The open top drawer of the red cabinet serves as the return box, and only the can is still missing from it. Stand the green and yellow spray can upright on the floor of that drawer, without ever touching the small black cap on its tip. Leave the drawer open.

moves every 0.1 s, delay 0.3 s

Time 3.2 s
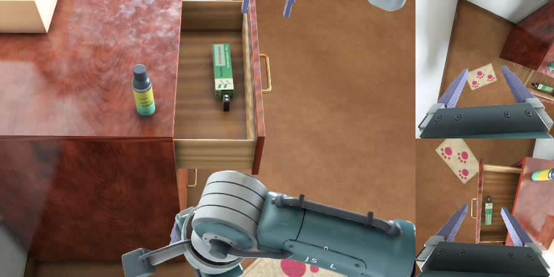C555 R533661444490599491400490503080e593597459 L496647295481598506456486589080e561583280

hold
R500502500 L500502500
R500506500e500506500 L500506500e500506500
R500511500e500512500 L500511500e500512500
R500517500e500518500 L500517500e500517500
R500522500e500520500 L500522500e500520500
R500526500e500522499 L500526500e500523501
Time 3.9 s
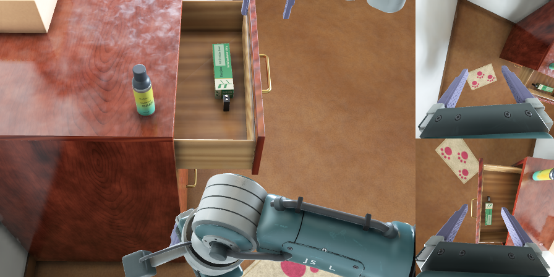C555 R533663444490599491400490503080e593598459 L496649295482598506456486589080e561583280

R500525500e500522499 L500525500e500523501
R500522500e500522499 L500522500e500522500
R500520500e500521500 L500520500e500521500
R500521500e500521500 L500521500e500521500
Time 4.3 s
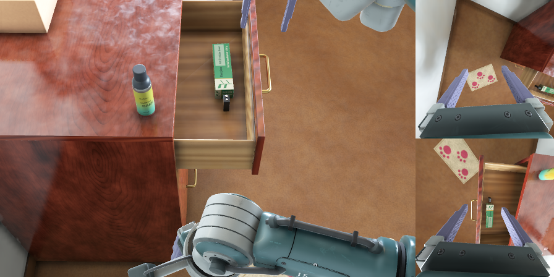C555 R533673444490599491400491503080e593606459 L496659295482598506456486589080e561592280

R500520500e500521500 L500520500e500521500
R500520500e500521500 L500520500e500520500
R500521500e500521500 L500521500e500521500
R500522500e500521500 L500522500e500521500
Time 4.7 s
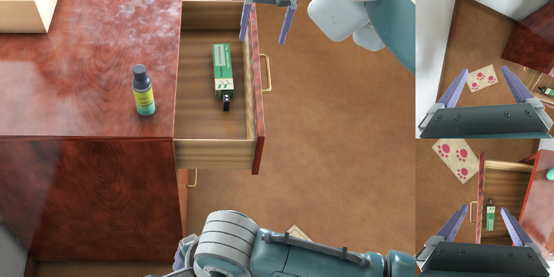C555 R533682444490599491400491503080e593616459 L496668295482598506456486589080e561601280

R500520500e500520501 L500520500e500521500
R500519500e500520501 L500519500e500520500
R500520500e500521500 L500520500e500520500
R500522500e500521499 L500521500e500521500
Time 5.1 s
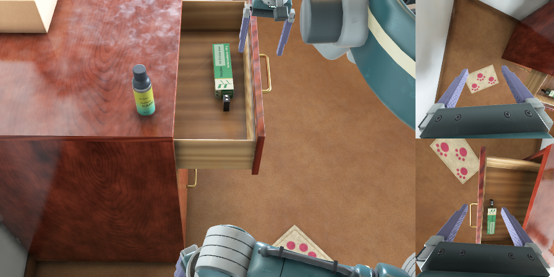C555 R533691444490599491400490503080e593625459 L496677295482598506456486589080e561610280

R500521500e500521500 L500520500e500520500
R500519500e500520501 L500520500e500520500
R500519500e500520501 L500520500e500520500
R500517500e500520501 L500517500e500519499
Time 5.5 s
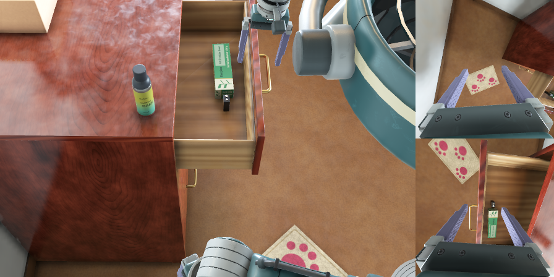C555 R533700444490599491400491503080e593634459 L496686295481598506456486589080e561619280

R500513500e500518501 L500512500e500517498
R500507500e500510501 L499506500
hold
hold
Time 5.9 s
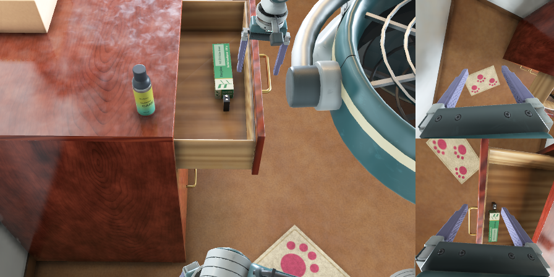C555 R533708444490599491400491503080e593642459 L496694295482598506456487589080e561628280

hold
R500500500
hold
R495497497499503501500
R487493493497508501500
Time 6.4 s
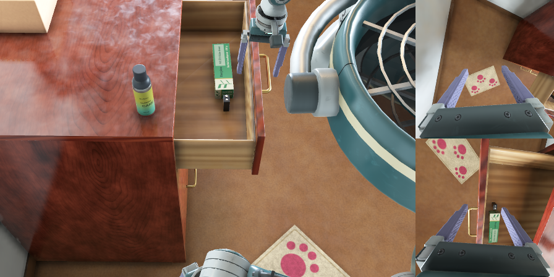C555 R533709444490599491400491503080e593645459 L496695295481598506456486589080e561630280

R476487488495516503500
R467482484492524504500
R463479481490530505500
R462478481490532506500
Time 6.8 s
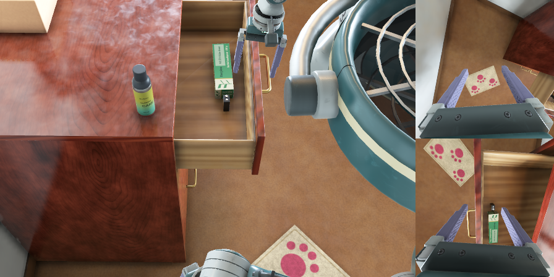C555 R529707442488599489401489511080e592646458 L496695295481598506456486589080e561630280

R463479482490532506500
R464480483489532506500
R464480483489532506500
R463479483490532507500
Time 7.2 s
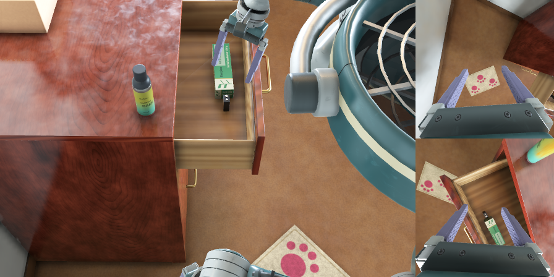C555 R514697434474595483417487554080e584652450 L496695295481598506456486589080e561630280

R463478483490531506500
R464479484491528506500e475502458
R471483487493522504500e478499458
R480488490495514503500e483497466
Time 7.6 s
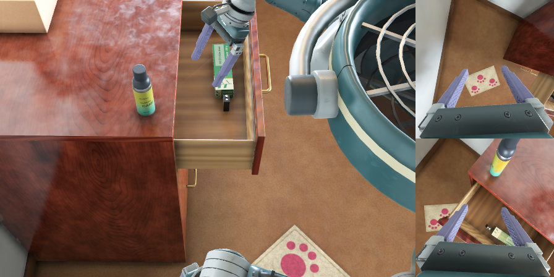C555 R498689426458590484452493587080e576656437 L496695295481598506456486589080e561630280

R488493495498508502500e490497479
hold
hold
hold
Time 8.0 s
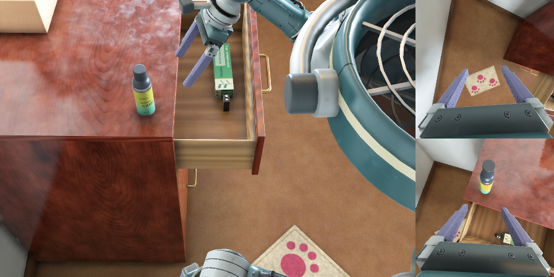C555 R487682421450586489478500598080e566656420 L496695295481598506456486589080e561630280

R499501500
R493505499
R485509497
R475515495
R468521493
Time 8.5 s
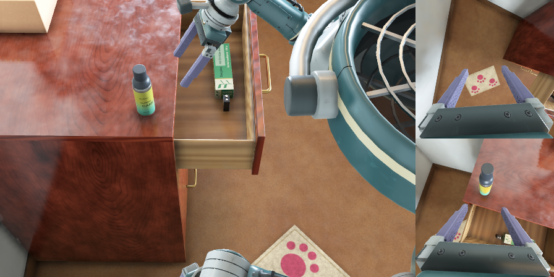C555 R486682421450586490480500598080e565656418 L496695295481598506456486589080e561630280

R466522493
R468521493e476489494
R472518494e479489494
R477514494
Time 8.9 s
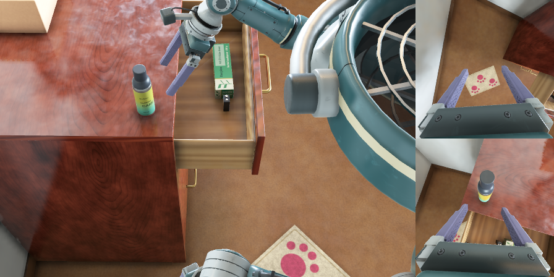C555 R477688419450586490480500598080e559654418 L496695295481598506456486589080e561630280

R484510497
R490507498
R495504499
R498501500
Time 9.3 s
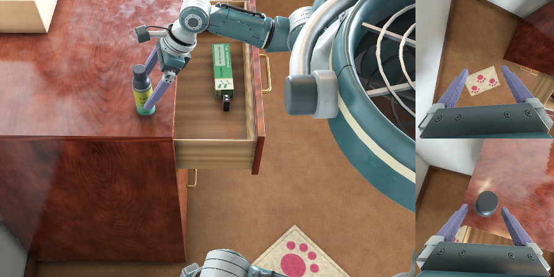C555 R465696416450586490479500598080e550649416 L496695295481598506456486589080e561630280

hold
hold
R500500500500500500460
R500500500500500500460
